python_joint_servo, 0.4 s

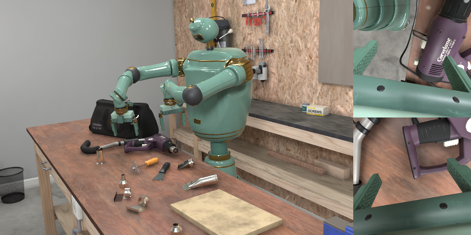R joints 91 23 -104 75 127 -103 43, 498 -160 103, -17 -10 -98, -65 76 3, 110. L joints 78 5 -92 112 115 -112 43, 274 -45 121, -7 0 -100, 98 -19 -7, 110. Torso joints 426. Base. Camera 1421 1696 613, -55 -81 -21, -82 57 -5
right.servo_j([1.580, 0.409, -1.816, 1.317, 2.221, -1.794, 0.743])
right.gripper.move(0.110)
left.servo_j([1.368, 0.083, -1.606, 1.951, 2.005, -1.951, 0.747])
left.gripper.move(0.110)
torso.move(0.426)
base.move(0.000, 0.000, 0.000)

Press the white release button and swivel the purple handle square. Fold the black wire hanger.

right.servo_j([1.560, 0.409, -1.795, 1.296, 2.266, -1.854, 0.773])
left.servo_j([1.364, 0.083, -1.607, 1.948, 2.000, -1.950, 0.744])
torso.move(0.428)
